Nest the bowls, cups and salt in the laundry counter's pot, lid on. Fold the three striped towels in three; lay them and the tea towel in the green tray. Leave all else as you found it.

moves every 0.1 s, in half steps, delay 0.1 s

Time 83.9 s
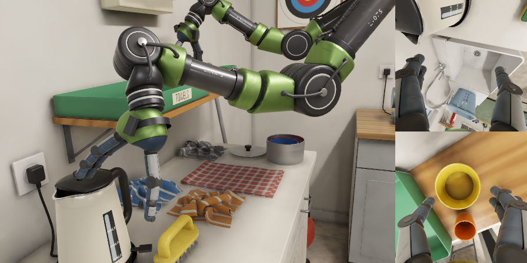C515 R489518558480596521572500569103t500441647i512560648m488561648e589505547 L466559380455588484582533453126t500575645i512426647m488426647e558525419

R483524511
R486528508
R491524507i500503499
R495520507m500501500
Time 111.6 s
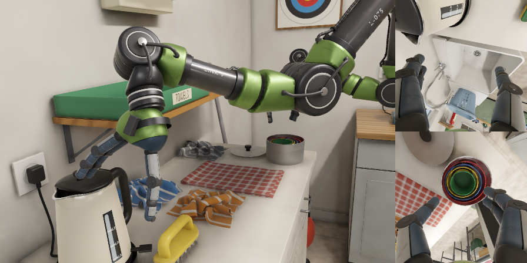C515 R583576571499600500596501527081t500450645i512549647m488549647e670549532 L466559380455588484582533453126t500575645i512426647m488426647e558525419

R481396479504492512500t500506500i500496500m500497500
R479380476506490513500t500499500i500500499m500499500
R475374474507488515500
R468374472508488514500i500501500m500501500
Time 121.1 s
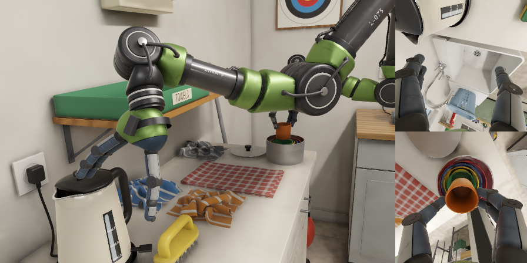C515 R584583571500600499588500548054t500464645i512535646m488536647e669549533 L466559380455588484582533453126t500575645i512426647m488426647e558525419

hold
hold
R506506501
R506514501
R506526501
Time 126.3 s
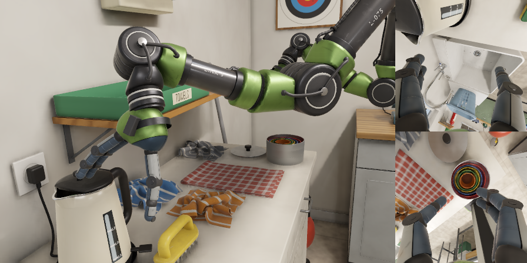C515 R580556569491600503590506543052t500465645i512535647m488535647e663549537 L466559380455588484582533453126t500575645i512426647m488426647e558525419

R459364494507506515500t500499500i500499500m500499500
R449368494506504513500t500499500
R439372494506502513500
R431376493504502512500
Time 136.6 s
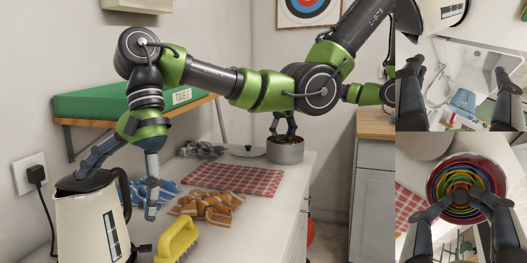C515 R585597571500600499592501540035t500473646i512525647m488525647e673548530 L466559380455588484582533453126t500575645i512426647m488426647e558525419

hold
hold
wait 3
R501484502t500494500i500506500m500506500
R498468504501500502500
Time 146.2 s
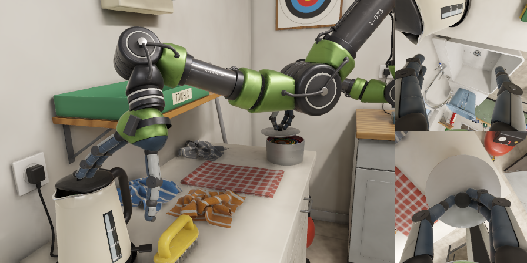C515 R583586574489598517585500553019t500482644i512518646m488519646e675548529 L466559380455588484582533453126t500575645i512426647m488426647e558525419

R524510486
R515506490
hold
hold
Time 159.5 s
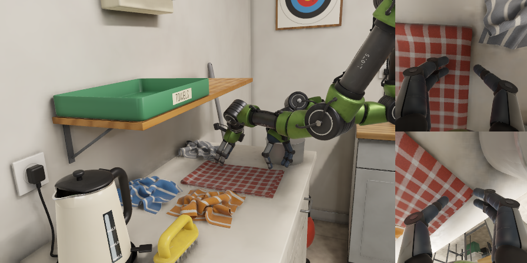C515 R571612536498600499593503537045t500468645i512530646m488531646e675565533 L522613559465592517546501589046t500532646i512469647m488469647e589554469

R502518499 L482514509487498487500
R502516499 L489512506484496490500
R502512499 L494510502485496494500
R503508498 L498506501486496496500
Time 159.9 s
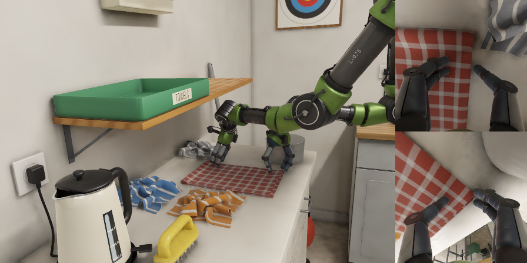C515 R571616536497600499593503537045t500468645i512530646m488531646e675565533 L518616561472596510545504589046t500532646i512469647m488469647e582547477

hold
R502502499
Lm500499500
hold
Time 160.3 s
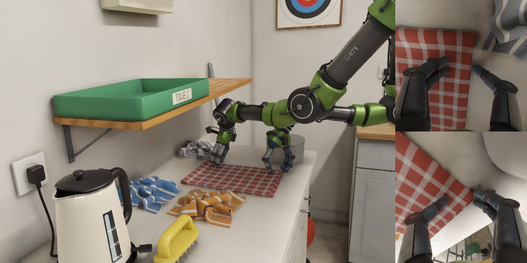C515 R571616536497600499593503537045t500468645i512530646m488531646e675565533 L518616561473596505544508589045t500532645i512469647m488469647e581545479

hold
R502504499 L500506497
R502506499 L500508497
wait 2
Rt500500501 L500508497
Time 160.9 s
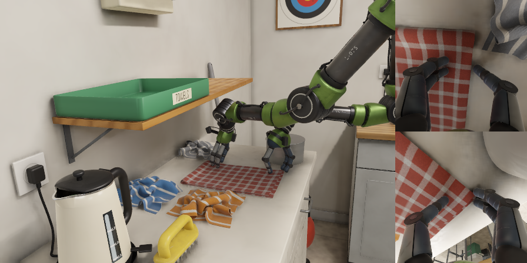C515 R571617536497600499593504537045t500468645i512530646m488531646e675565533 L518616562474596505544507589045t500531645i512469647m488469646e580545479

R502506499
Ri500501501 Lt500502501
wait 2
R502506499501500494500t500499500 L500506497
R502506499504500492500 L500504497
hold
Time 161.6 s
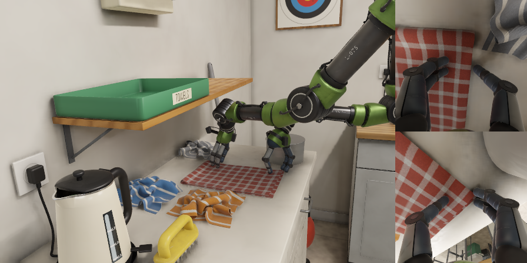C515 R571616536497600499593503537045t500468646i512530647m488531646e675565533 L518616562474596505544507589045t500531645i512469647m488469646e580545479

R502506499502500493500 Lt500503501
hold
Rt500499501
Lm500500501
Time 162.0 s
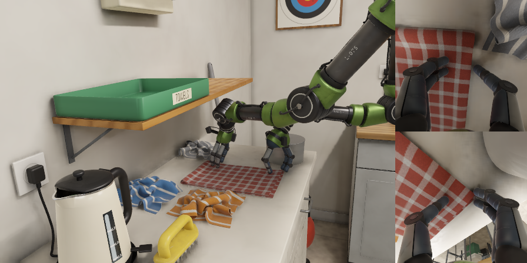C515 R571616536499600500593501537046t500468645i512531647m488531646e674565533 L518616561474596505544507589045t500532646i512469647m488469646e580545479

hold
R502506499t500503500i500495499m500496500 Lt500497500i500504500m500504500
R499506498t500505500i500494499m500495500 L501506494t500495500i500505500m500506500
R496506495 L498506491i500505500
R493506495t500505500i500495500m500495500 L497506487t500495500i500505500m500506500
R493506495t500505500i500496500m500495500 L497506487t500494500i500505500m500506500
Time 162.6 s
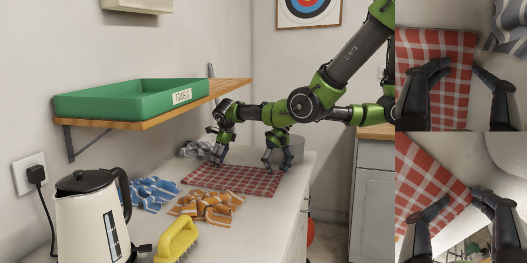C515 R570616536500600499593501537037t500472645i512526646m488526646e673565533 L518616561474596505544508589037t500528646i512474647m488473647e581545478

R495506497t500504500i500496500 L497506487i500505500m500506500
R495506497t500504500i500495500m500495500 L496506488t500495500i500505500m500506500
R495506497t500504500m500495500 L497506490t500494500i500505500m500505500
R493506495i500496500 L497506490i500505500m500505500
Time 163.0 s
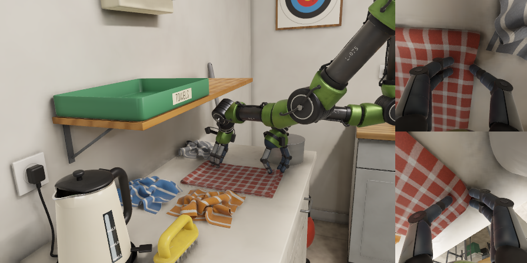C515 R569616536500600500593500537029t500476645i512522646m488522646e672565534 L517616560473596505544508589027t500524646i512479647m488478647e581545478

R493506495t500503501i500495500m500495500 L499506488t500494500i500505500m500505500
R493506495t500503501m500495500 L497506487t500494500i500505500m500505500
R493506495t500503501i500495500m500495500 L497506487t500494500i500505500m500505500
R493506495t500503501i500495500m500495500 L496508488t500493499i500505500m500505500
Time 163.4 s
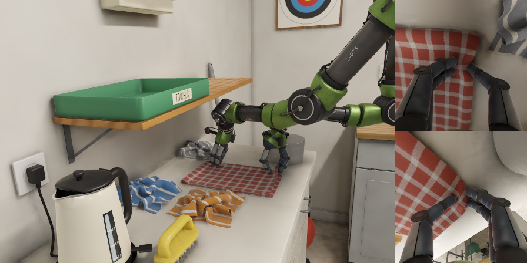C515 R568616535500600500593500537018t500481645i512517647m488516647e670565534 L517616559473596505544508589018t500519646i512486647m488482647e581546477

R493506495t500503501i500495500m500495500 L496508488t500499499i500505500m500505500
R493506495t500503501i500494500m500494500 L497508487i500505500m500505500
Rt500504501i500494500m500494500 L497508487i500505500m500505500
R496508495t500504500i500494499m500494499 Li500505499m500504500
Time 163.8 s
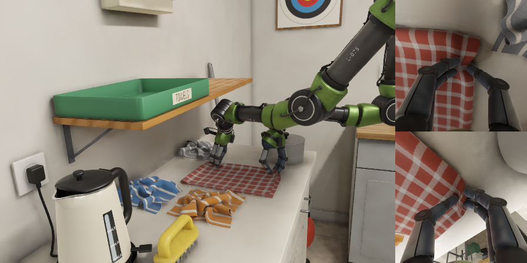C515 R567616535500600500593500537011t500485645i512514647m488513647e669565534 L516616557473596505544508589014t500520646i512490647m488486646e580546477

Rt500504500i500493499m500493499 Li500506500m500504501
Rt500499500i500493499m500493499 Li500505500m500504501
Rt500499500i500493499 L501508494t500498499i500505500
Ri500496499m500494499 Lt500497499i500501500m500501500
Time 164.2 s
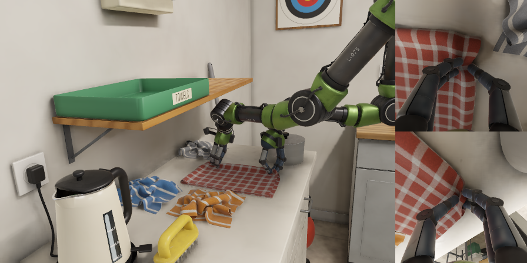C515 R566616534500600500593500537004t500487645i512509647m488507647e669565534 L516616557473596505544508589010t500521646i512497647m488489647e580546476

Ri500499499m500494499 Lt500486495i500508496m500509496
Ri500497499m500498499 Lt500476489i500515491m500516492
Rt500510496i500489496m500491496 Lt500471485i500520488m500522489
Rt500520490i500481491m500484491 Lt500478488
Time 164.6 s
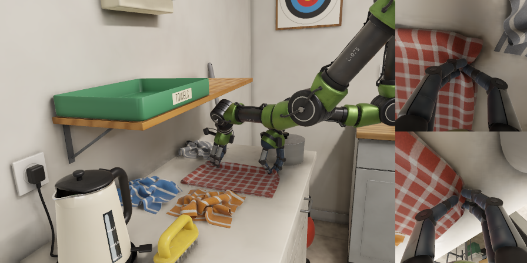C515 R566616534500600500593500537003t500487645i512509647m488505647e668565534 L515617557473596504544508589000t500510642i512502644m488495644e580546476

R502506499t500526485i500476487m500478487
Lm500516492
hold
Ri500479489
Ri500480489
hold
R502502499 L503502498501500502500
R503496498 L505498496502500506500
R505490496 L505490493506500511500
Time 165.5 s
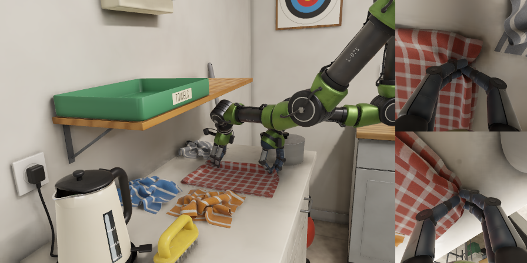C515 R566617534501600500593499537000t500489643i512505646m488504646e668565534 L515617556473596505544508589000t500509641i512504643m488496644e581547475

R508480497 L508482491508500517500
R511472494500498500500 L511474489510500520500
R514468492500496500500 L513468484510500520500
R515466490500494500500 L514466482509500518500
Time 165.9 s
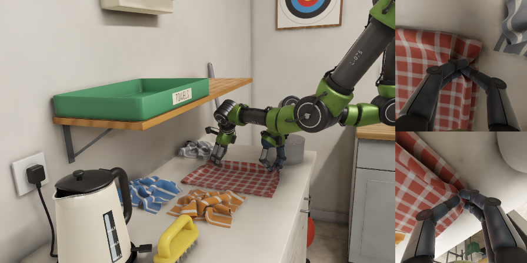C515 R567614534501600500593499537000t500490643i512505646m488504646e670565534 L516614556466593509544508590000t500508641i512504643m488496644e587552470

R515466490500494500500 L512466480508500519500
R517466492500492500500 L514468482506500518500
R517466492500492500500 L514468482508500517500
R515470493 L512470483507500515500
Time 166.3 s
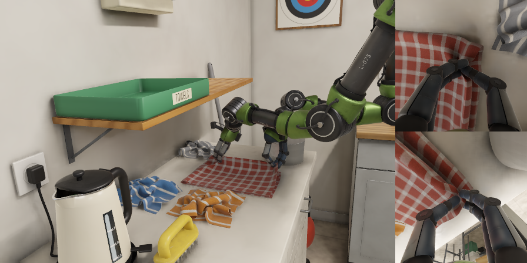C515 R569609533501600500592499540000t500490643i512505646m488504646e671565534 L518609553457589513543508590000t500508641i512504643m488496644e593556464

R512476493500494500500 L509474485507500512500
R509484495 L507482489505500509500
R505490496
hold
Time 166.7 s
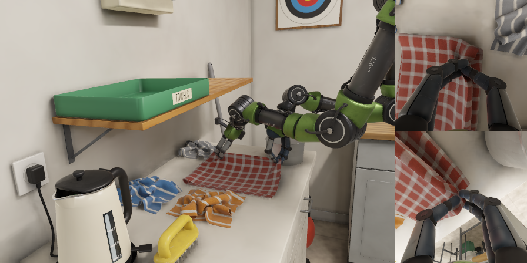C515 R571605532500600500590500543000t500490643i512505646m488504646e672565534 L519605551452586516543507590000t500508641i512504643m488496644e596558461

hold
hold
hold
R503502500500502500500 L502502503499500498500
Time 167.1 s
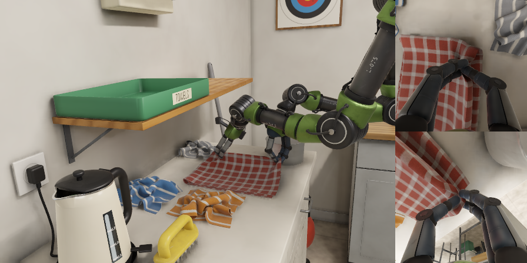C515 R571605532501600500590500543000t500490643i512505646m488504646e672565534 L519605551451586516543507590000t500508641i512504643m488496644e596559461

R504508502 L502506509498500497500
R505514506500504500500 L501512514497500492500
R505518509500504500500 L500518520494500489500
R506520511500506500500 L500520523494500487500
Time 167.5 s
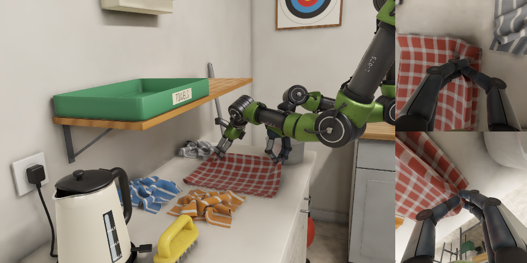C515 R571606533501600500591500542000t500490643i512505645m488504646e672565534 L519607552453587515543508590000t500508641i512504643m488496644e594557463

R506522511500506500500 L500520526494500487500
R506522511500506500500 L500520526494500487500
R506522508500506500500 L500520526494500487500
R506522508 L499520524494500487500
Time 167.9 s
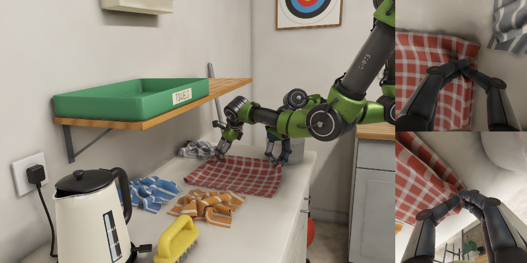C515 R572610535501600500592500539000t500490643i512504645m488504646e673565533 L519610557460591511543508590000t500508641i512504643m488496644e590554468

R506524508500504500500 L497520522494500487500
R506524508 L493520521493500485500
R507522505 L492520516492500483500
R507518505 L491516512492500483500
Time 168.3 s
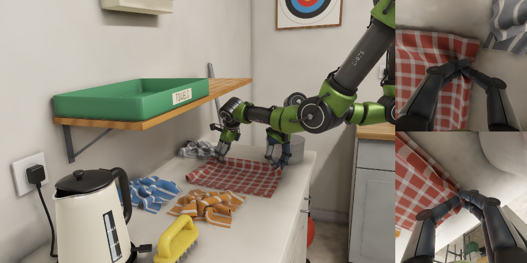C515 R572613536500600500593500537000t500490643i512504645m488504646e674565533 L519614560468594508544508589000t500508641i512505643m488496644e585550474

R507514502 L493510508494500487500
R506510501
L497500502499500496500
hold
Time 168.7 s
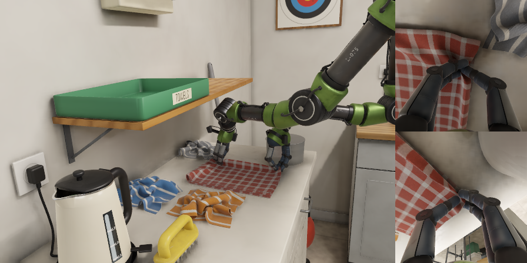C515 R572615537500600500593500537000t500490643i512504645m488505646e675565533 L519616561473596505545508589000t500508641i512505643m488496644e582546477

Lm500517492
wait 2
Rt500523488i500482490m500479488 Lt500483491i500513492m500516492
Rt500513493i500492495m500490493 Lt500491496i500502497m500507496
Rt500496500i500510500m500508499 Lt500507502i500484502m500491501
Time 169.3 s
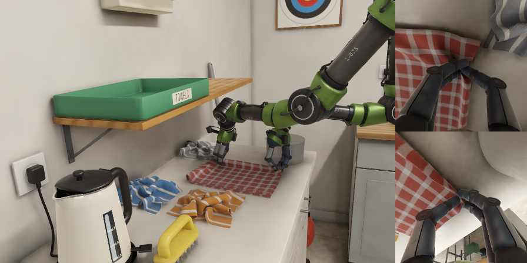C515 R572615537500600500593500537000t500490643i512504645m488505647e675565533 L519616561474596505545508589000t500508641i512504643m488495644e581546478

Rt500485502i500521501m500519500 Lt500517504i500473503m500480502
Rt500483503i500522502m500521500 Lt500520505m500479503
Rt500484503m500516501 Lt500517503i500481502m500483502
Rt500493501i500507500m500507500 Lt500506501i500491501m500493501
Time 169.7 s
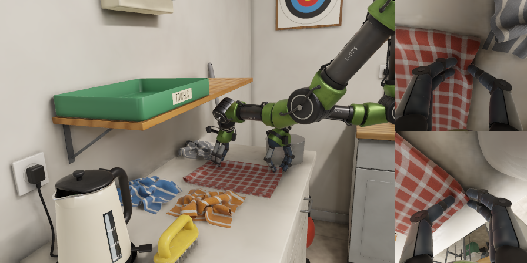C515 R573616537501600499593500537027t500477645i512522646m488521646e675565533 L518616561474596505545508589027t500524645i512481646m488478646e581546478

Rt500499500i500502500
Rt500501500 Lm500501500
Lt500499500
Lt500499500
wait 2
R500494497 L505494496501500504500
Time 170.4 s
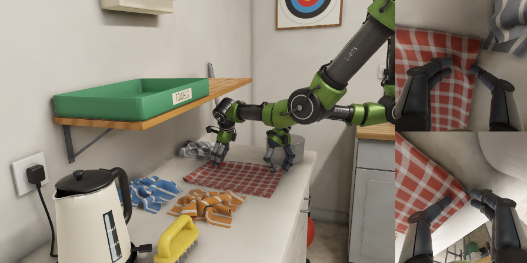C515 R573616537501600499593500537034t500474645i512526646m488525646e675565533 L518616561474596505545508589034t500526646i512476646m488475647e581546478

R499490496 L511490494505500509500
R495482494 L518484491507500515500
R492478493 L524480489509500518500
R492474493 L527476486510500523500
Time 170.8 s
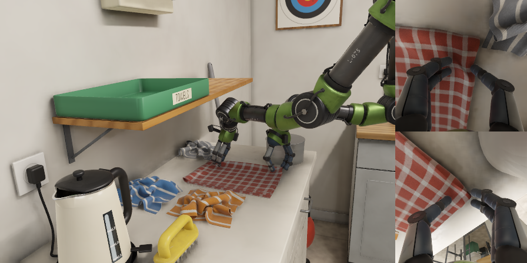C515 R572614536501600499593500537034t500474645i512526646m488525646e674565533 L520614561469595507544508589034t500526646i512476646m488475647e584548476

R492474493 L526474485510500523500
R493478495 L523478487510500520500
R495482497 L518482491507500515500
L512488493505500509500
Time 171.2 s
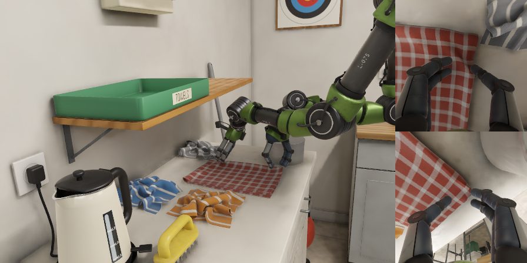C515 R571610535500600499593500537034t500474645i512526646m488525646e672565534 L523610559458590513544507590034t500526646i512476646m488475647e593555468

hold
hold
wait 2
R498502494
R494506492502496499500
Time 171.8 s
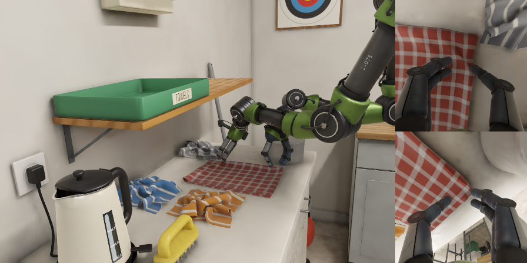C515 R570610536501600499593500537034t500474645i512526646m488525646e672565534 L524610558456589514543508590034t500526646i512476646m488475647e594556467

R490510487502494499500
R485514484502490499500
R482516481502490499500
R482518481502490499500
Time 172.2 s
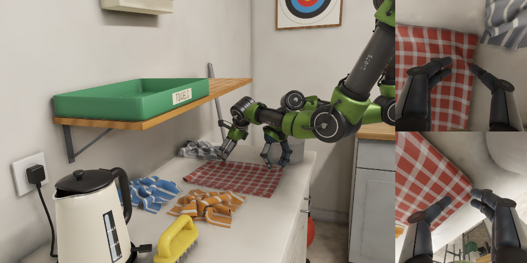C515 R569611534501600500592499540034t500474645i512526646m488525646e669565534 L524610558456589514543508590034t500526646i512476646m488475647e594556467

R484518482502490499500
R485518484500490500500
R489518489500492500500
R494516492
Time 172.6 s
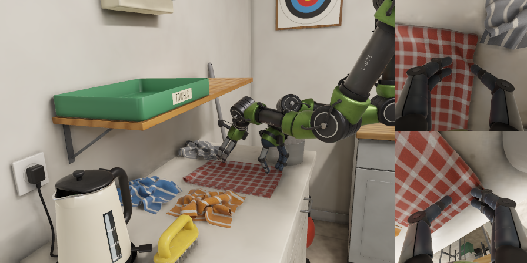C515 R566614531502600501589498545034t500474645i512526646m488525646e666565534 L524610558456589514543508590034t500526646i512476646m488475647e594556467

R499516496
R500514497
R500512497i500499500
R502512499
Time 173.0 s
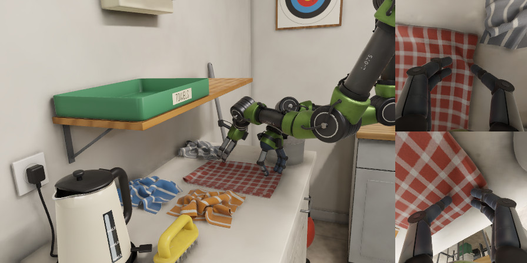C515 R565616531502600501589498546034t500474645i512526646m488526646e666565534 L524610558456589514543508590034t500526646i512476646m488475647e594556467

Rm500499501
R503512498i500500501m500500501
Rt500503500i500498500m500497500
Rt500507498i500495499m500495499
Rt500508498i500494499m500493499
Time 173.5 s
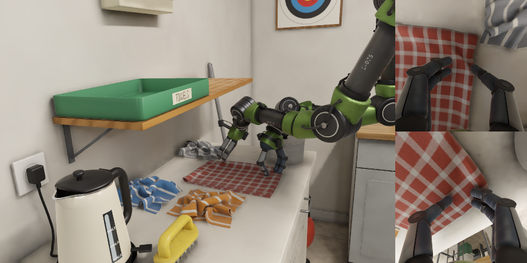C515 R565616531502600501589498546031t500477645i512525646m488525646e665565534 L524610558456589514543508590034t500526646i512476646m488475647e594556467

Rt500506498m500495499
R504510499t500501500i500498500m500498500
R502510499t500506498i500493499m500494499
R499510496t500516494i500486496m500487497
R496510495t500523489i500480493m500481494
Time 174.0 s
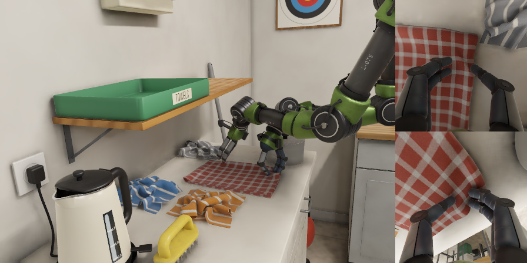C515 R565616531502600501589498546023t500481643i512521645m488521645e665565534 L524610558456589514543508590034t500526646i512476646m488475647e594556467

R494508492t500520491i500482494m500483495
R492504493t500513494i500486496m500487496
R492502493t500508498i500489497m500491498
R493502495t500508498i500489497m500491498
